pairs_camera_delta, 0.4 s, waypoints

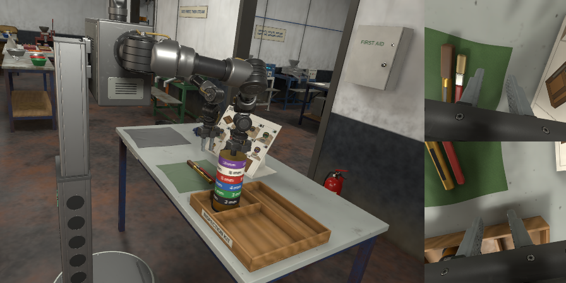R 105 109 1358, -12 93 34, 85 -8 52, 37. L -29 38 1583, -12 93 34, 85 -8 51, 35. Base. Camera 654, 12 -93 -34

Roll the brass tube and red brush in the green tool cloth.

R: position x=-4 y=+14 z=+18 rotation rx=+3.0 ry=-24.5 rz=-8.7 grip=-1 | L: position x=-1 y=+11 z=+8 rotation rx=-3.1 ry=+24.4 rz=+8.9 | base forward=+0 left=+0 turn_left=+0.0
